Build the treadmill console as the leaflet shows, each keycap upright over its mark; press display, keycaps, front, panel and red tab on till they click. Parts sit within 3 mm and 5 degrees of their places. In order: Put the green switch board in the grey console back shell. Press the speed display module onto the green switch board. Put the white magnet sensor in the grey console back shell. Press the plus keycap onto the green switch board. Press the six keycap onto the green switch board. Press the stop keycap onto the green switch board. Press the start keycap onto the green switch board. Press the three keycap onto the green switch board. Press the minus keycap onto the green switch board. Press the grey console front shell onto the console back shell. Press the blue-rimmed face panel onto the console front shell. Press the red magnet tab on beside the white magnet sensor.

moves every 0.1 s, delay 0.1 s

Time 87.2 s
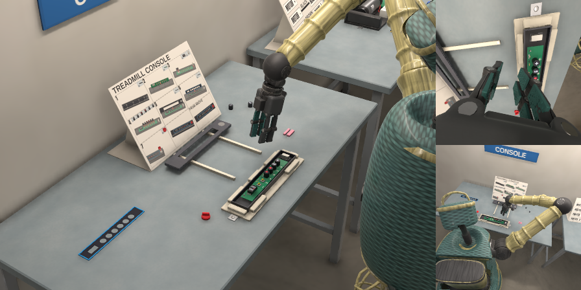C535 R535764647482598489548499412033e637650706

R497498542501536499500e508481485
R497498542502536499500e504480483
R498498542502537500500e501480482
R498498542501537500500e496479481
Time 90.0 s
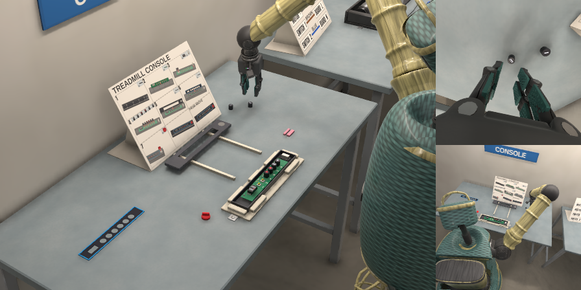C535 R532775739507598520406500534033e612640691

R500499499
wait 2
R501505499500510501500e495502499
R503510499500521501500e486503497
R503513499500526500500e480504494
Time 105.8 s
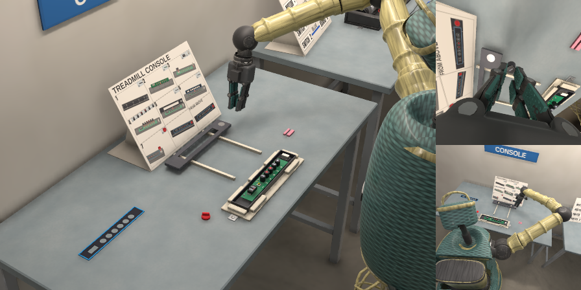C535 R518763687489598483586501449016e638674721

R511497434499486499500e485489493
R511499434499486500500e482487491
R512500433499485500500e478486489
R512502433499485500500e474486487
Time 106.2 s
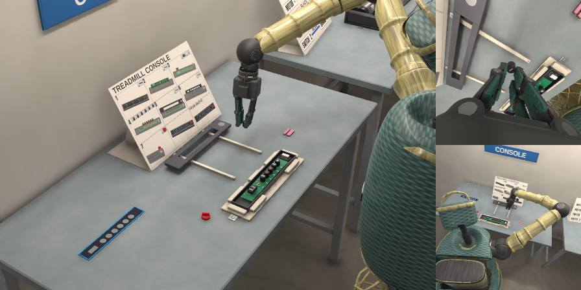C535 R523762655494598481596500471016e629667716

R512504434499486500500e470486485
R512505435499486499500e466486483
R511506436499487500500e463487481
R510509441499489500500
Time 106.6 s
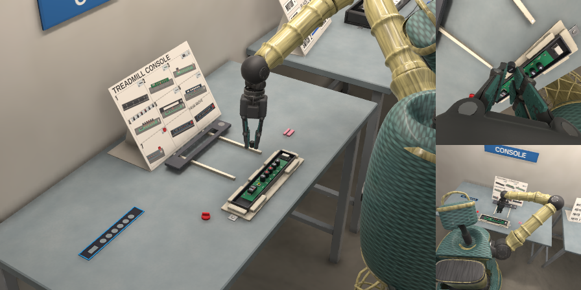C535 R528763630498598481599500489016e619661710

R509510447499491500500
R507511455498493500500
R506512463498495500500
R504512473e477500487
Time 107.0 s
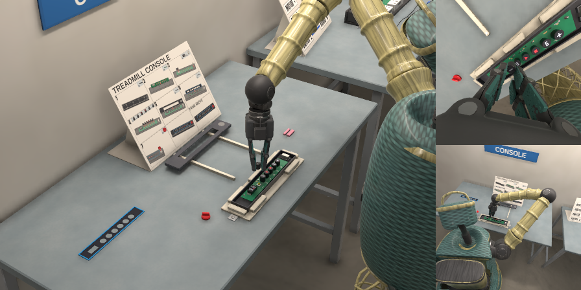C535 R531768609500598480600500502016e603656701

R503512482499499500500e482502491
R502510489e488502494
R501506494e493501496
R501504497500500500500e496501498
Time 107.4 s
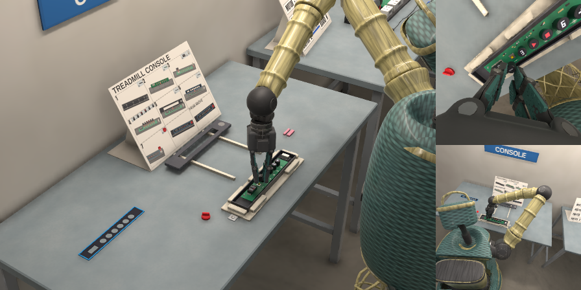C535 R532773602501598479600500503016e595655696

hold
R500501499
hold
R500500500
hold
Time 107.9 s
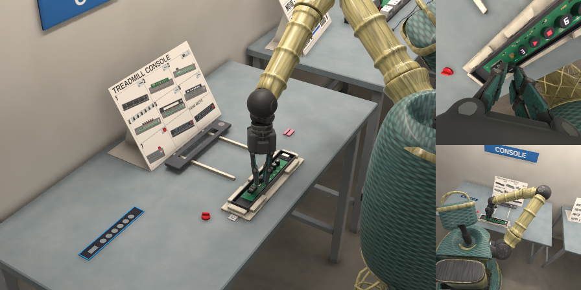C535 R533774601501598479600500503016e594655696

hold
hold
R499502503
R498503507
R498504507500501500500
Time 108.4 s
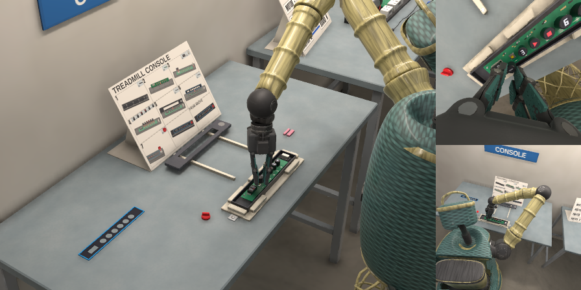C535 R532774602501598479600500503016e594656696

R499505506
R500505503
R500504500
R500504499
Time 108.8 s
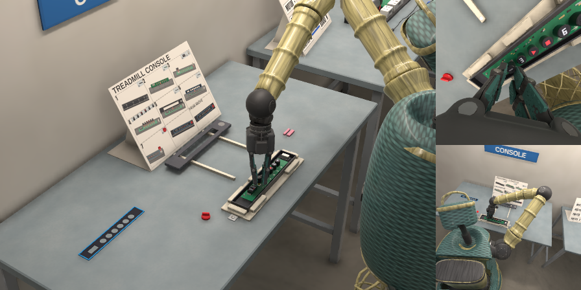C535 R532776604501598479600500503016e595657697

R500504499
R500505500
R500505500
R500504500
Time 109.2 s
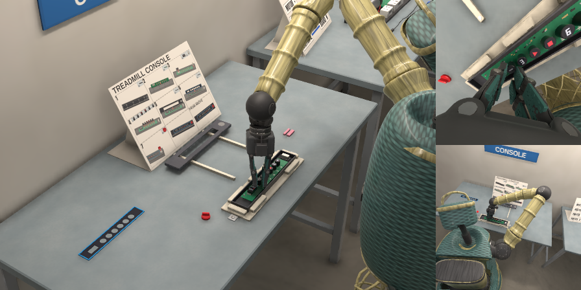C535 R532778604501598479600500503016e594657697

R500505499
hold
hold
R500502499
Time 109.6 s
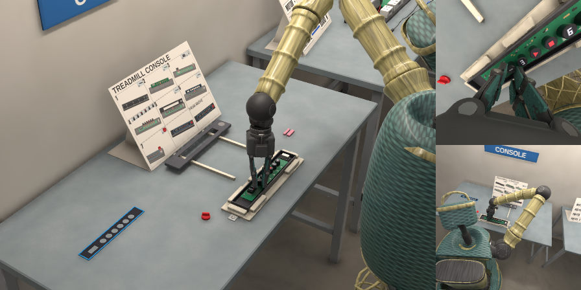C535 R532779604500598480600500503016e593657696

R500500499
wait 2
R500500500
hold
R500500501
hold
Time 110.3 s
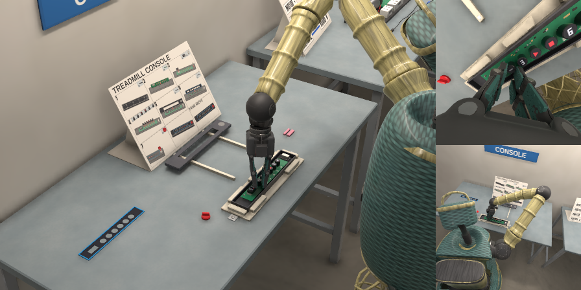C535 R532778604500598479600500503016e593657697

hold
hold
R500500500500500500514
hold
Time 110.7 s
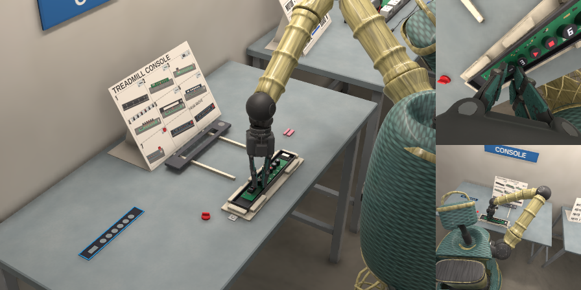C535 R532778604500598479600500503016e594657697

R500499500
hold
hold
hold
hold
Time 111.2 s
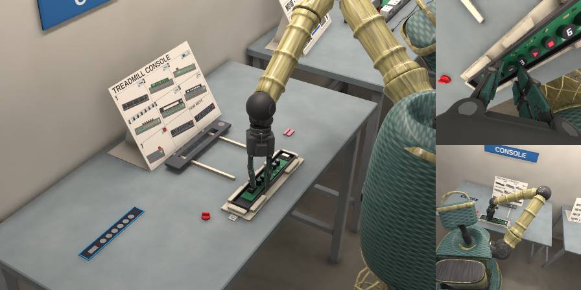C535 R532778605500598479600500503030e594657697

hold
R500497499501500500540
R500494500501500500540
R498488503500500500540e508501505
R494483507500501500540e512501508
R489479515501503500540
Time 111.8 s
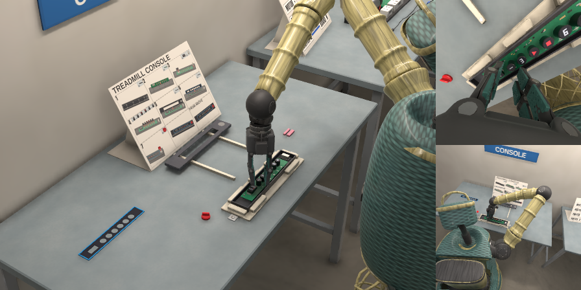C535 R531775605500598480600500502030e595657697

R484477521502505500540
R477477530503508500534
R472479539504511499500e514497504
R468483545505513499500e510498503
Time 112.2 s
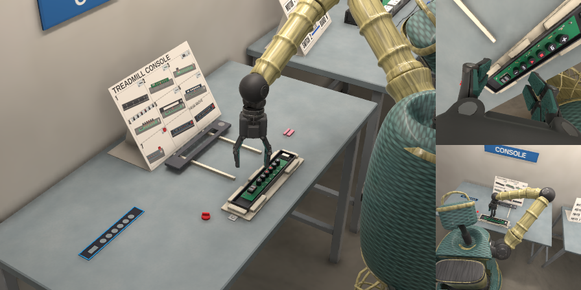C535 R525766615499598482600500495076e602655700

R466487548505515499500e505496500
R465490549506516499500e499495497
R464492549507515499500e495496495
R465495549506515499500
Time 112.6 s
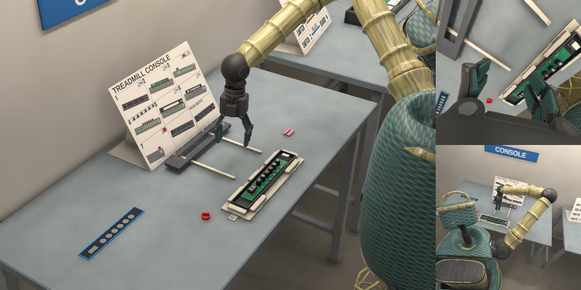C535 R510759635498599489596499473076e605654701

R466497547506514498500
R469500543505512498500
R472503538504511499500e485505496
R477506532504508500500e487507498
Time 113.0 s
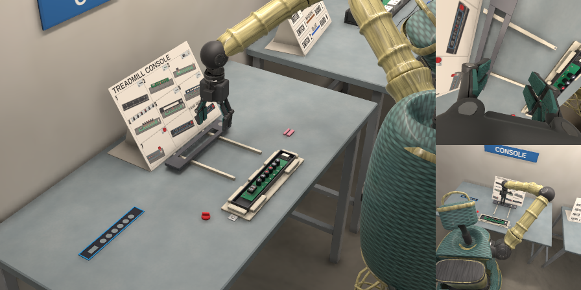C535 R496758656499600496589499454076e600654698

R482508525503505500500
R487510515502503500500
R491510509
R495508506
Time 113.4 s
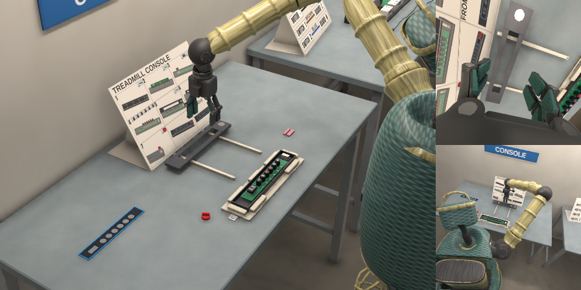C535 R488761668500600499584499446076e595657698

R498506503
R499504501
hold
R500501499
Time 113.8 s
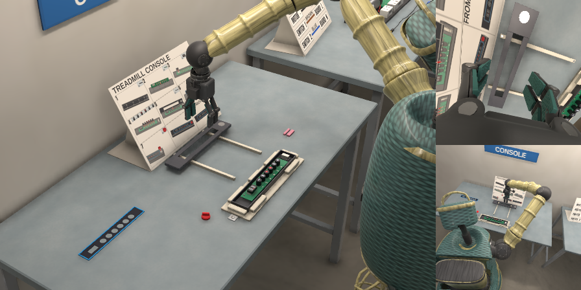C535 R487764669500600500584500446076e594659698

hold
R501500500
hold
R500499500
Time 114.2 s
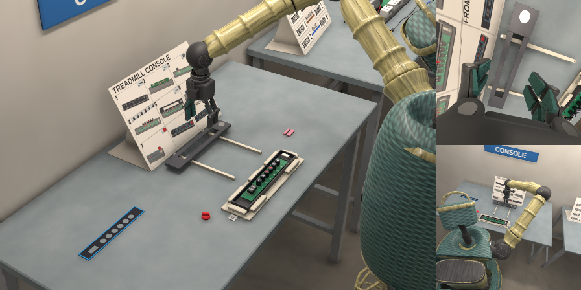C535 R487764669500600500584500446076e594659698

hold
hold
R500499499
hold
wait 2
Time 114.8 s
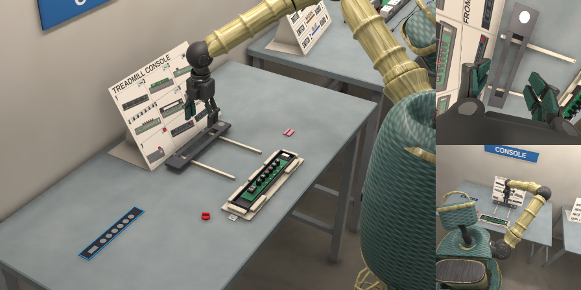C535 R487764669500600500584500446076e594658698

R498510497500501500500
R497521495
R496531493e485512500
R496535493500501500500e483515500
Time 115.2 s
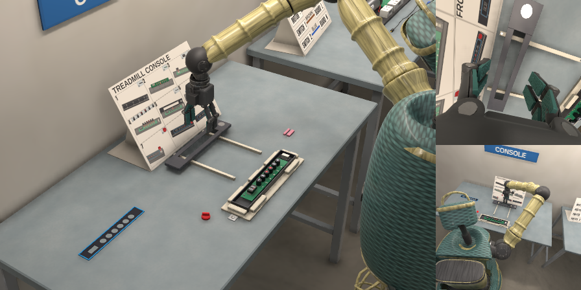C535 R486770668500600500584500445076e591660697

R497531494500501500500e485513499
R499524496
R500515498
R501510499
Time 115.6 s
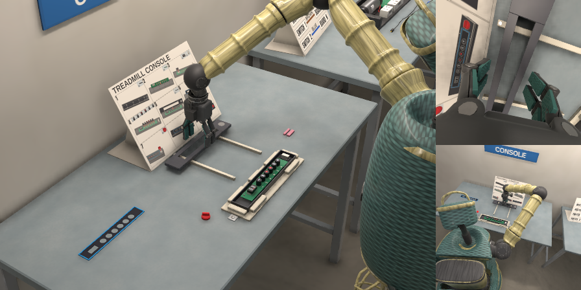C535 R485783666500600500583500445076e585665697

R500504499
R499501499
hold
hold
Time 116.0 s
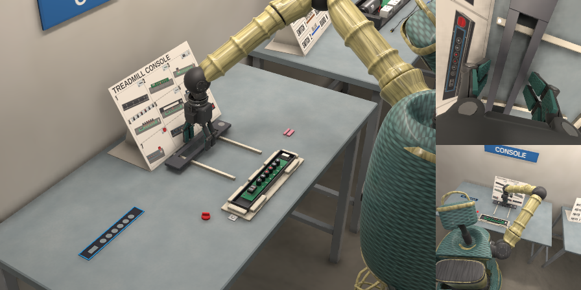C535 R484784666500600500583500445076e584666697

hold
R501500500
R501495500
R500485500
R499481498500505500500
R498484496500514500500
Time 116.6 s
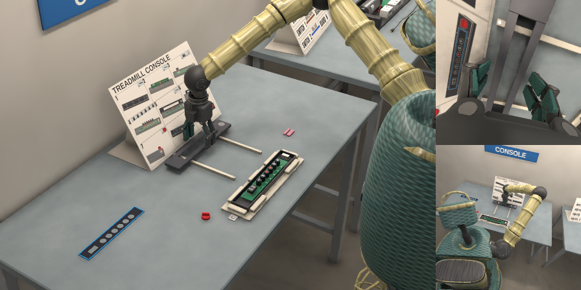C535 R485782666500600500583500445076e585665696

R497491495500524499500e497489490
R496495495500532499500e495488487
R497498496501536500500e494487485
R498498496501536500500
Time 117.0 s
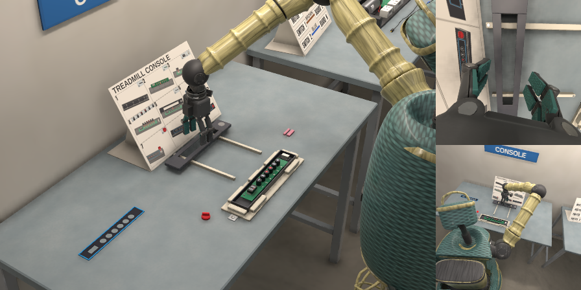C535 R483777664501600500560499420076e584660692

R498498496500536500500
R498499496500536500500
R498500496500536499500e492487481
R497499496500536500500e492488481
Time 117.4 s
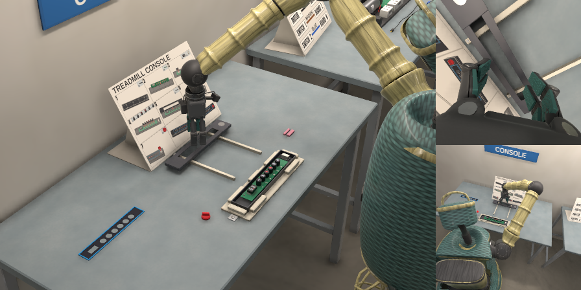C535 R483777663500600500509500400076e581653684

R498499496501536500500e492487479
R498500495501536500500
R498500495500536500500
R498499496500536500500
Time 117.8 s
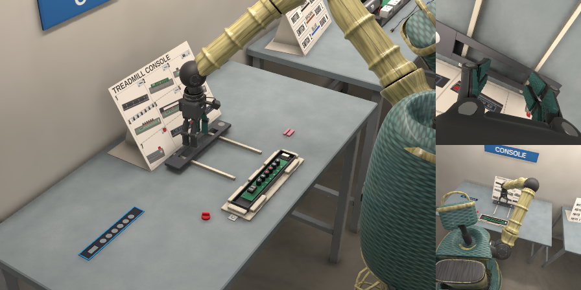C535 R481777661500600500455500411076e577647675

R498500496500536499500e491489477
R498500496500536500500e491491477
R498500496500536500500e491490475
R498499496500536500500e491491474
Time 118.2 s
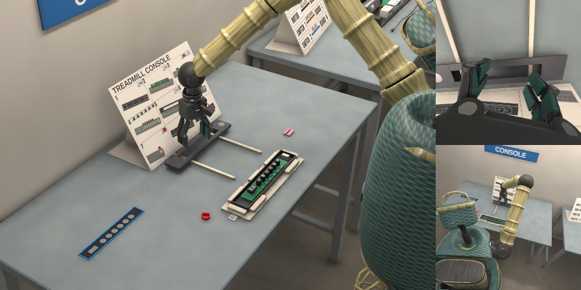C535 R480777659500600499415500448076e573642664

R497499496501536500500e490492473
R498500496501536500500
R498500496500535500500
R498500496500535500500
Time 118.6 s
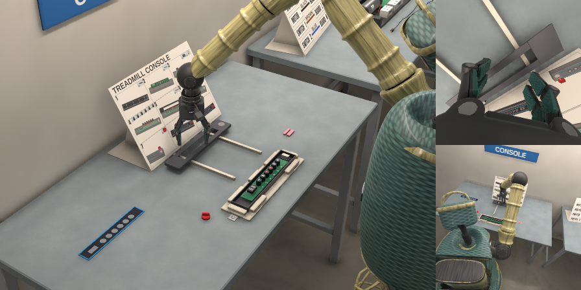C535 R479777658500600499400500501076e569639652

R497501495500533500500
R496504493500528500500e490500478
R496509494500519500500e489504486
R497515496500508500500e489508493
